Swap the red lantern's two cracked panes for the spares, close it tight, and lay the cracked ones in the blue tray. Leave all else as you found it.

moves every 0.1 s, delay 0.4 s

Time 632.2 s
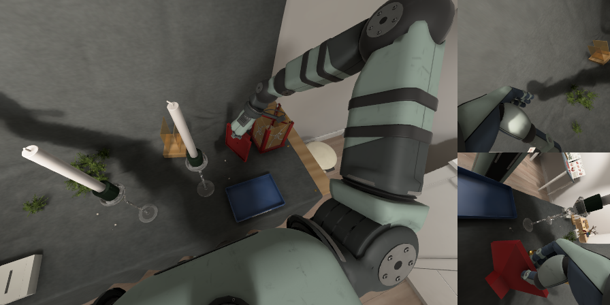C560 R509631350499594535431524432005t512528605i519545606m504544605r492536547e553527314 L340540271500600500514500401081t513510603i518411604m503410605r489410602e395519217 E480559

R491502526516484491500
R491502527516484492500
R491502526516484494500
R493506523515486495500
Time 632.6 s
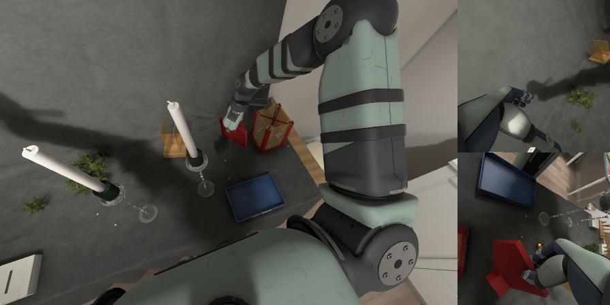C560 R504631362503585553454548426005t512528604i519545606m504544605r492536547e537528313 L340540271500600500514500401081t513510603i518411604m503410605r489410602e395519217 E480559

R494510519513488496500
R497514511508492498500e492515506
R500515504504497500500
R502510500t502520492i498487494m501493496
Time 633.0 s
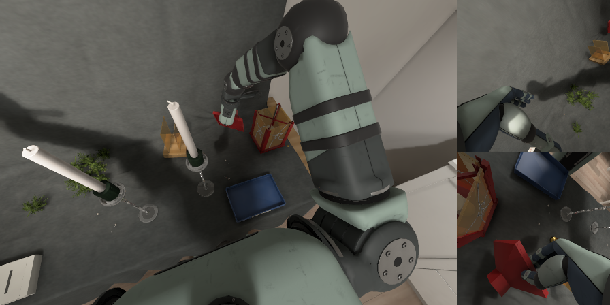C560 R499632374497570571478569431004t512528604i519545606m504544605r492536547e526532312 L340540271500600500514500401081t513510603i518411604m503410605r489410602e395519217 E480559

R502502499501500500500
R501499499 L502499498
hold
hold
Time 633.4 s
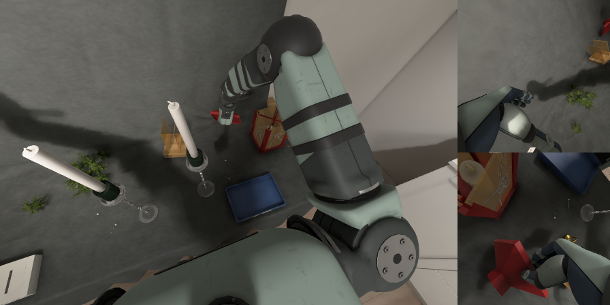C560 R498638378492563577486576437004t512528604i519545606m504544605r492536547e523536314 L340540271500600500514500401081t513510603i518411604m503410605r489410602e395519217 E480559

R502502499501500501500
R502504499501500503500
R502505499501500504500
R502504499502501504500
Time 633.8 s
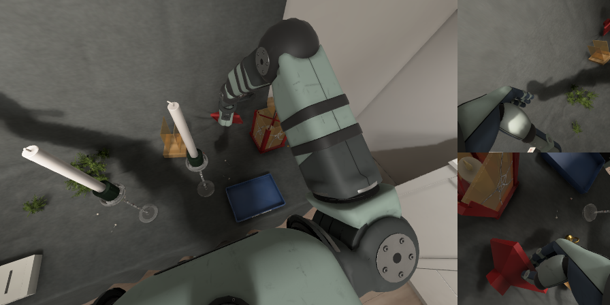C560 R497638378492562578486577437004t512528604i519544606m506545605r492536547e523537314 L340540270500600500514500401081t513510603i518411604m503410605r489410602e395519217 E480559

R501504498502501503500
R501504499502500503500
R502505499502500503500
R502505499502500503500t503520492i499489495m498491495
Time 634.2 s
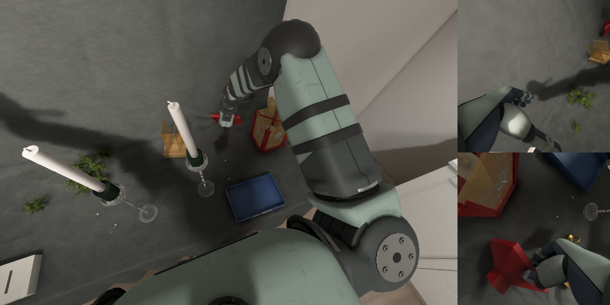C560 R498640378489561579483577438004t512528604i519544605m506545605r492536547e525538315 L340540271500600500514500401081t513510603i518411604m503410605r489410602e395519217 E480559

hold
hold
hold
R501500499t503516495i497493497m500494497
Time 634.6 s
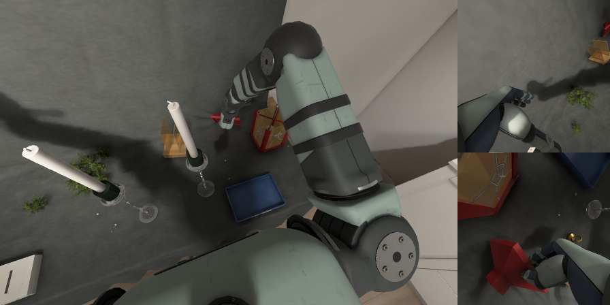C559 R498642378487558580479578440004t512528604i519544605m506545605r492536547e526539317 L340540270500600500514500401081t513510603i518411604m503410605r489410602e395519217 E480559

Rt501506498i498498499m500498499
Rt499500500i500501500m500501500
R501499500t499499500
Ri500501500m500501500
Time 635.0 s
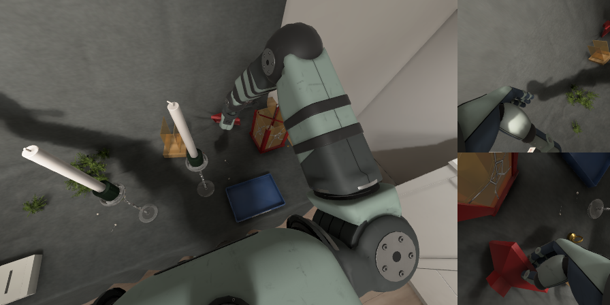C559 R498643378487558581478578441004t512528604i522543605m505545605r492536547e526539317 L340540271500600500514500401081t513510603i518411604m503410605r489410602e395519217 E480559

Rt500499500m500501500
Rt500498500i500503500m500504500
Rt500494500i500509500m500508500r500499502
Rt500492499i500514499m500511500r500499504
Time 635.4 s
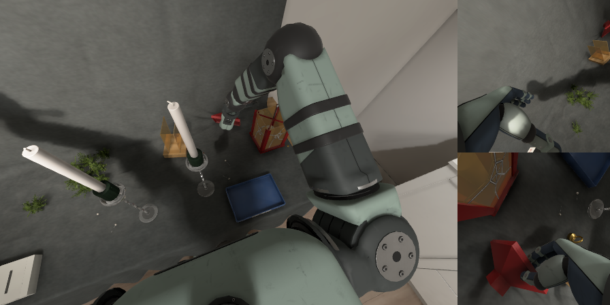C560 R498643378487558581478578441008t512526605i522546606m505546605r492536547e526539317 L340540271500600500514500401081t513510603i518411604m503410605r489410602e395519217 E480559

Rt501490500i500514500m500512500r500498505
Rt501489500i499512500m500512500r500499505
Rt500489500i498511500m500512500r500499504
Rt500492500i498508500m500512500r500500503
Rt500496500i499505500m500509500
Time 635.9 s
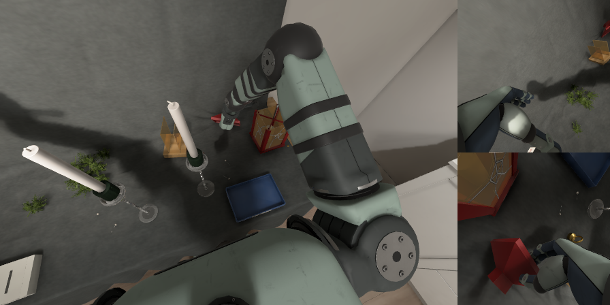C560 R498643378486558581478578441027t512518604i522558605m505557605r492534551e526539317 L340540271500600500514500401081t513510603i518411604m503410605r489410602e395519217 E480559

Rt501500500m500505500
Rt500501500m500499500
hold
R501500499500500499500m500497500
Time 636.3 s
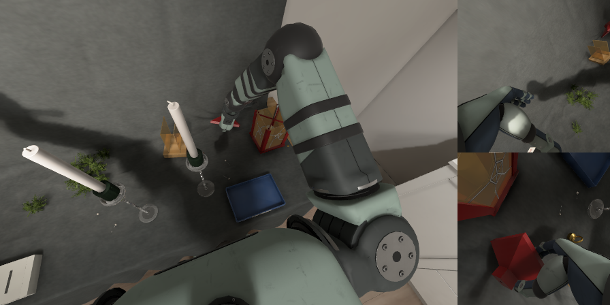C560 R498643378486558581479578441050t512508605i520569605m505571605r492534555e526539317 L340540271500600500514500401081t513510603i518411604m503410605r489410602e395519217 E480559

R501500498
R501501497499500498500
R500501495499500498500
R500503493500500498500
R499505491500500498500
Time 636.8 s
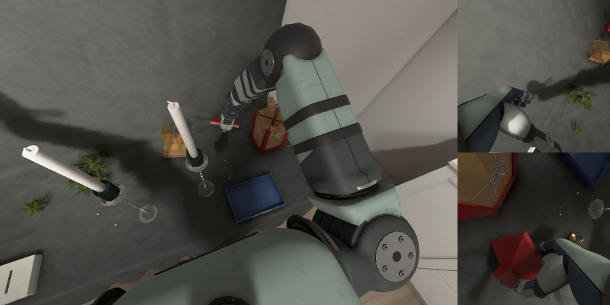C560 R498643378487558581479578441049t513509605i520570605m505570605r492534555e525539317 L340540271500600500514500401081t513510603i518411604m503410605r489410602e395519217 E480559

R499508488500499497500
R499510487501499497500
R498513487501500498500
R498515487501500498500
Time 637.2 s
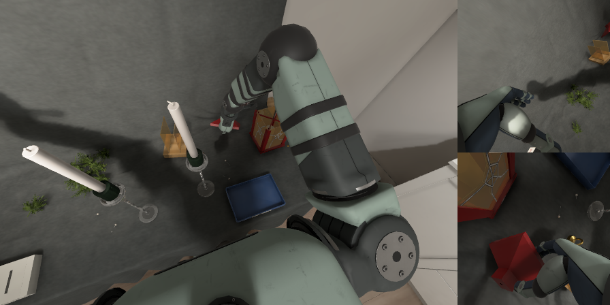C560 R497645376489559580482578440048t513509605i520570605m505570605r492534555e523539316 L340540271500600500514500401081t513510603i518411604m503410605r489410602e395519217 E480559

R499515488500500498500
R499515489500500498500
R500515491501500498500
R500515492
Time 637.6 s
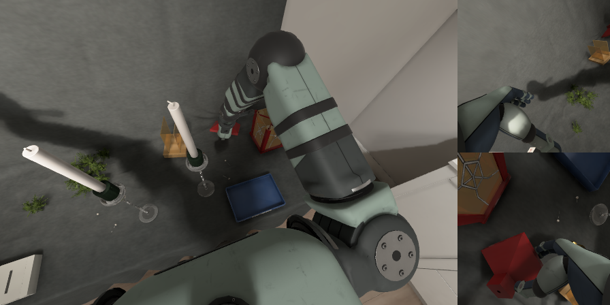C560 R496650370491558581485579441048t513509605i520570605m505570605r492534555e519541315 L340540271500600500514500401081t513510603i518411604m503410605r489410602e395519217 E480559

R500512494501500500500i500499500
R500510496
R501507498
R501505498501500500500
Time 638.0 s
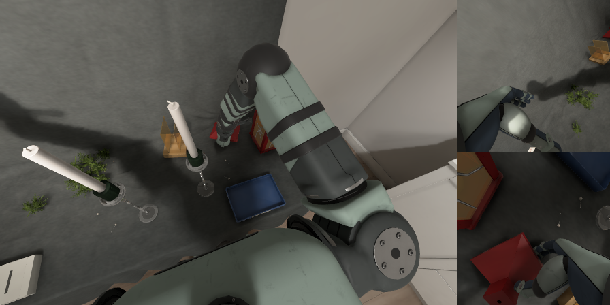C560 R495657367492558581488580441048t513509605i520570605m506570605r492534555e515546315 L340540271500600500514500401081t513510603i518411604m503410605r489410602e395519217 E480559

R501502497
R500500496
R500498494
R500499493e501499500
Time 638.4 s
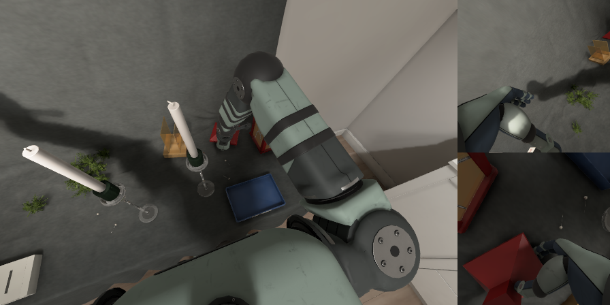C560 R495661366492557582488581442048t513509605i520570605m506570605r492534555e514549315 L340540271500600500514500401081t513510603i518411604m503410605r489410602e395519217 E480559

R500499492
R499499491m499499500
R499499492
R500500493
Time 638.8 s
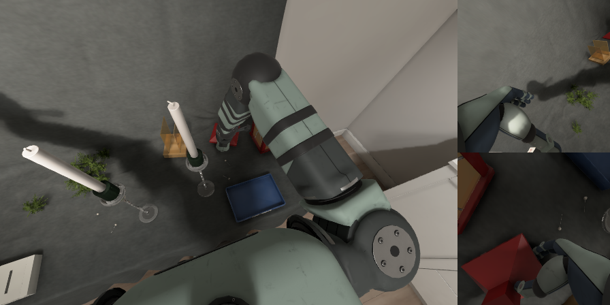C559 R495661364492557582488581443048t513509605i520569605m506570605r492534555e514548315 L340540271500600500514500401081t513510603i518411604m503410605r489410602e395519217 E480559

R501499496
R501499498m501500500
hold
R501500499
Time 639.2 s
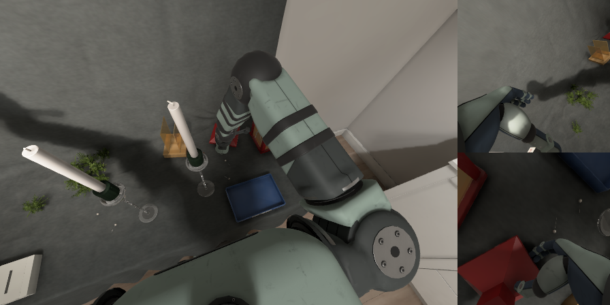C559 R494661361492557582488581443048t513509605i520569605m505569605r492534555e513547314 L340540271500600500514500401081t513510603i518411604m503410605r489410602e395519217 E480559

R501498499t500502500i500498500m500498500
R501489499t500505500i500495500m500495500
R501478499499501500500i500495500m500495500
R502467501497507501500t500505500i500495500m500495500
R504461504495515502500t500504500i500495500m500495500
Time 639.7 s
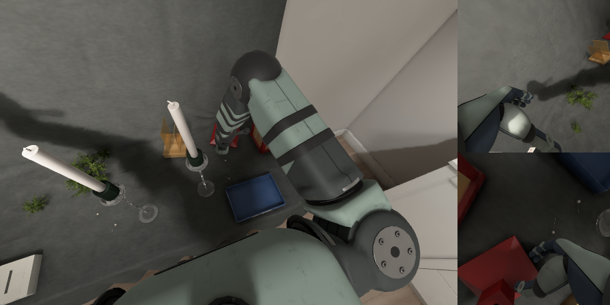C560 R494661360492557582488581443047t513509605i520569605m506569605r492534555e513547314 L340540271500600500514500401081t513510603i518411604m503410605r489410602e395519217 E480559

R505465506492525503500t500504500
R506472508490531505500t500502500i500499500m500499500
R507476510490534507500t500508499i500496500m500496499r500500499
R507476510491534508500t500502500i500499500m500499500r500500501e525495509
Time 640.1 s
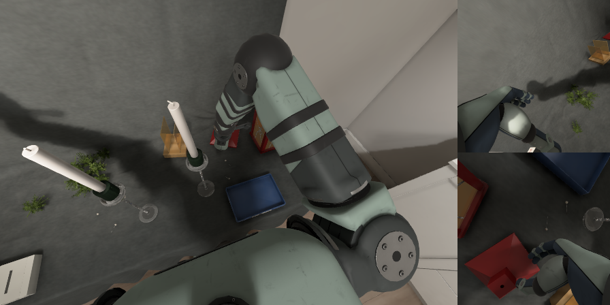C559 R495648361500560580480578441036t513515605i520563605m505563605r492534555e516537311 L340540271500600500514500401081t513510603i518411604m503410605r489410602e395519217 E480559

R508477509492534509500i500500499e527497509
R509477509493535510500i500502500m500502500r500500501e526497507
R509477509494535511500m500501500
R508477509496534512500t500499500
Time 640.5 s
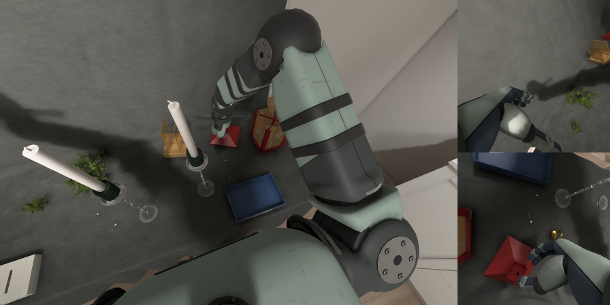C560 R498637364529572563446566448026t513520604i520559605m505559605r492534555e525532312 L340540271500600500514500401081t513510603i518411604m503410605r489410602e395519217 E480559

R509478509498534512500
R510478509499534512500
R510477509500534513500
R511478509502534513500
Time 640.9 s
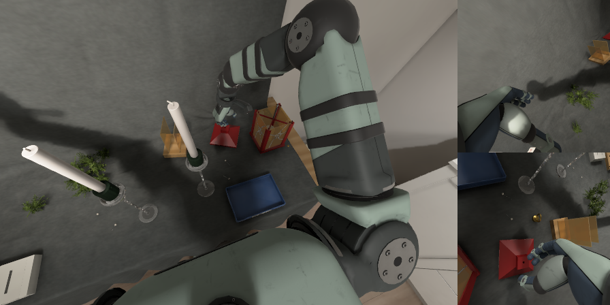C560 R501628368542583536417551479030t513519605i520561605m505561605r492534556e536530315 L340540271500600500514500401081t513510603i518411604m503410605r489410602e395519217 E480559

R510478508504534512500
R511478507505534511500
R511477506507534510500
R514478504508534509500
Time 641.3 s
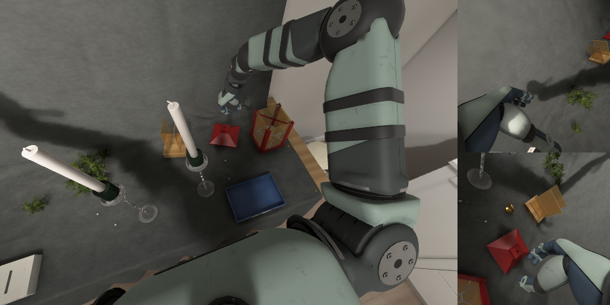C560 R505618371538591515409534525030t512518605i520561605m505561605r492534556e548527314 L340540271500600500514500401081t513510603i518411604m503410605r489410602e395519217 E480559

R521478497510534508500e517488488
R529479488510532507500e519486484
R538483475509526505500e525483478
R545488463506519503500
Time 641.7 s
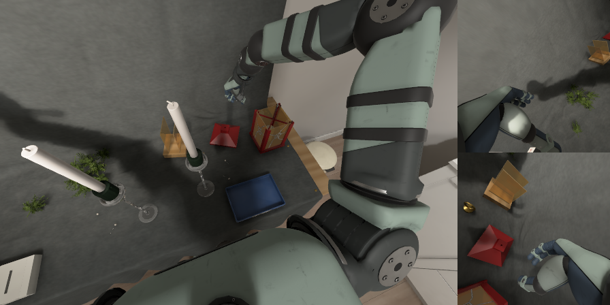C560 R509609374529596507430516570030t512518605i520561605m505561605r492534556e555522310 L340540271500600500514500401081t513510603i518411604m503410605r489410602e395519217 E480559

R548495458503510501500
R548504459501503499500
R547518468501500497500
R543531482501500496500
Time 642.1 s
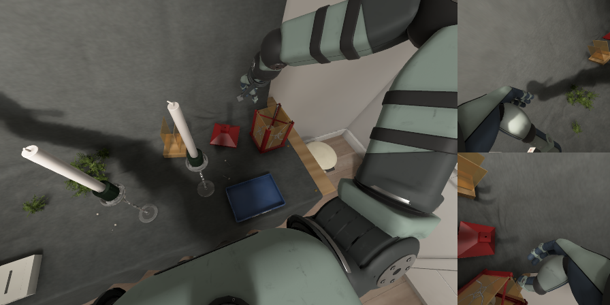C560 R524602364524597509462501592030t512518605i520561605m505561605r492534556e567515300 L340540271500600500514500401081t513510603i518411604m503410605r489410602e395519217 E480559

R532540501501500495500
R520542515501500495500e503526527
R511533518
R505521514501500498500
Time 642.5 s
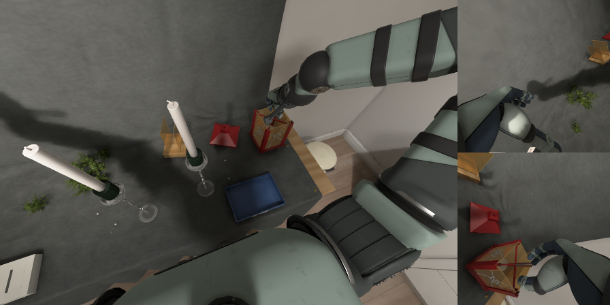C559 R544609352527596511464499593030t512518605i520561605m505561605r492534556e583518294 L340540271500600500514500401081t513510603i518411604m503410605r489410602e394519218 E480559

R503510506
hold
hold
hold
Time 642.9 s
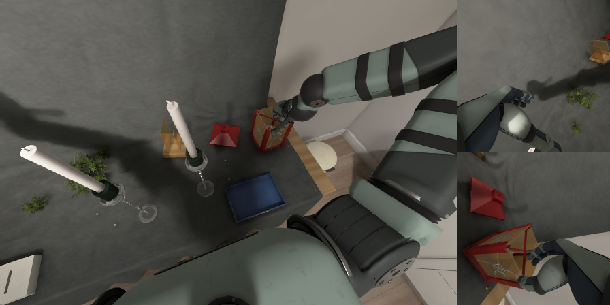C560 R550623357532594511465501594030t512518605i520561605m505560605r492534556e583526302 L340540271500600500514500401081t513510603i518411604m503410605r489410602e395519217 E480559

hold
Rm500501500
R501502499t500504500i500496500m500497500
R502507498t500505500i500495500m500495500
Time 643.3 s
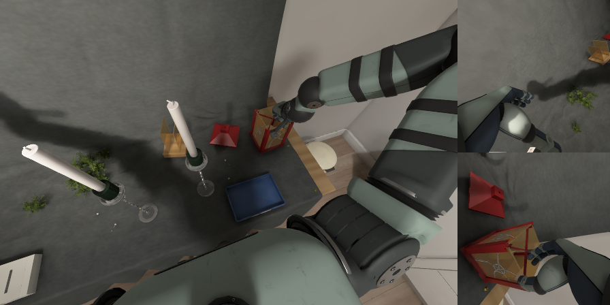C559 R550624358532594512464500593030t512518605i520561605m505560605r492534556e583527303 L340540271500600500514500401081t513510603i518411604m503410605r489410602e395519217 E480559

R502513497t500505500i500495500
R502517499t500505500i500495500m500495500
R501518500t500504500i500495500m500495500
R501517501t500504500i500495500m500495500
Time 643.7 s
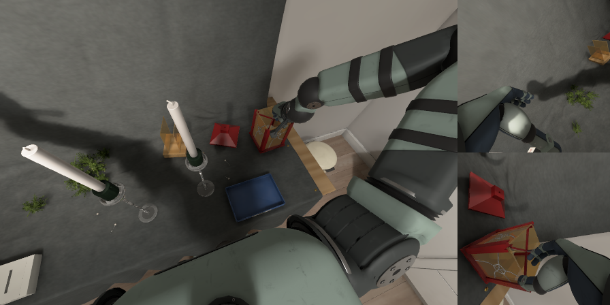C559 R550625358532594512464500593025t513521605i520558605m505557605r492534556e583527304 L340540271500600500514500401081t513510603i518411604m503410605r489410602e395519217 E480559

R500512500t500504500i500494500m500495500
R500505500500499500500t500505500i500494500m500495500
Rt500505500i500494500m500495500
R501500499t500505500i500494500m500495500
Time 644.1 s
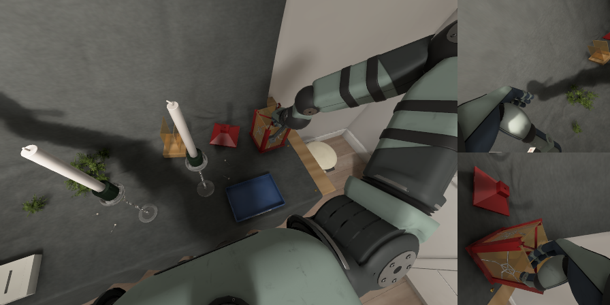C559 R550632358532594512465500594014t513526605i520552605m505551605r492534556e582532308 L340540271500600500514500401081t513510603i518411604m503410605r489410602e395519217 E480559

R501500499500501500500t500505500i500494500m500495500
Rt500503499i499498499m500499499
Rt502515493i498493496m499494496r500500498
Rt504527485i496488493m499489492
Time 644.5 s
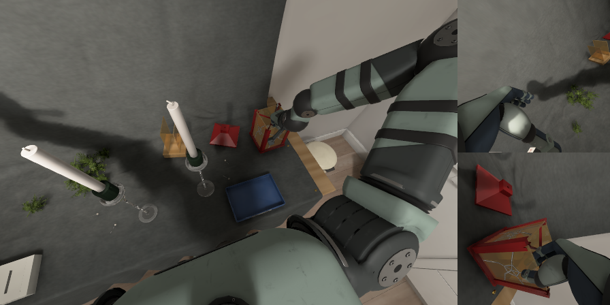C559 R550634358532594512464500593003t513530605i520546606m505546605r492534556e581533309 L340540271500600500514500401081t513510603i518411604m503410605r489410602e395519217 E480559

Rt505532481i496485491m499486491r500500497
R501493499t504530483m500487492
R501484500t505530483m502487492r500500498
R501473500r500500498
